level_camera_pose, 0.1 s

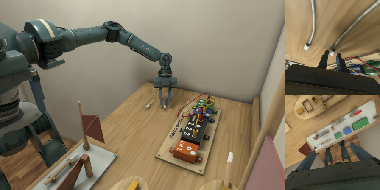R -263 224 305, 0 100 0, -68 0 -74, 110. L 104 490 785, -2 83 -56, 100 0 -4, 26. Base. Camera 516, 0 49 87, 100 1 0
R434556326500600500432500426110 L526623446498583444600500496026 B500500500

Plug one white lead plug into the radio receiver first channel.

L526625445498583444600500496026
